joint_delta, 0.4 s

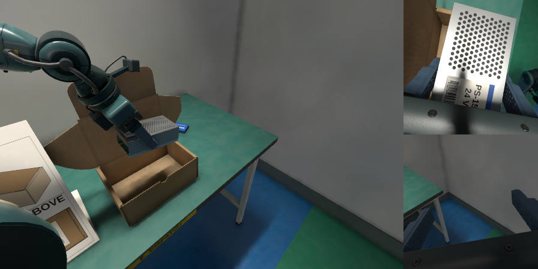R joints 6 56 56 143 -97 87 4, 354 -352 339, 93 23 -29, 30 -93 23, 110. L joints 1 126 5 130 -62 48 11, 384 281 192, 36 -20 -91, -47 -88 1, 78. Torso joints 259. Base. Head 20 37. Camera 111 30 451, 75 27 -60, 34 -94 0

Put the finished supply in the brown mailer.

R500499501500500500499500 L377520502480420405537491 B500500500
